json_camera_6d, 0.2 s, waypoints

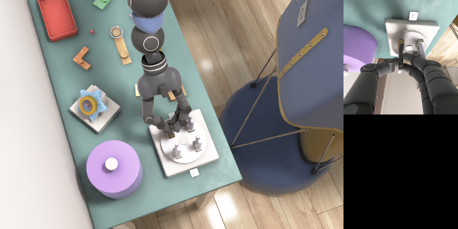R -5 25 1121, 19 77 62, 94 -32 11, 3, tips 0 -13 176, 15 13 178, -15 12 178. Camera 1202, 0 -31 -95
{"arm": {"position": [-0.005, 0.025, 1.121], "rotation": [-0.279, -0.559, 0.781, 0.941, -0.320, 0.108], "gripper": 0.003, "thumb": [0.000, -0.013, 0.176], "index": [0.015, 0.013, 0.178], "middle": [-0.015, 0.012, 0.178]}}

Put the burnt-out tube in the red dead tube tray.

{"arm": {"position": [-0.006, 0.020, 1.109], "rotation": [-0.280, -0.559, 0.781, 0.941, -0.320, 0.108], "gripper": 0.000, "thumb": [0.000, 0.004, 0.168], "index": [0.015, -0.001, 0.172], "middle": [-0.015, -0.001, 0.172]}}
